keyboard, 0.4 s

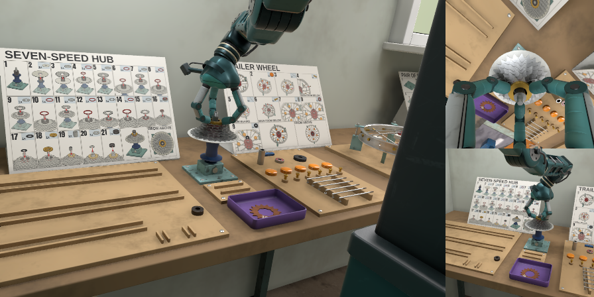R 7 235 900, 0 100 1, 75 0 66, 35, tips 0 -26 137, 23 13 137, -21 12 137. Base. Camera 367, 4 32 95, 99 -11 0

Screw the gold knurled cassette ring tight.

> s1 e15 x16 thumb 0 1 -1 index -5 -3 -3 middle 4 -3 -2
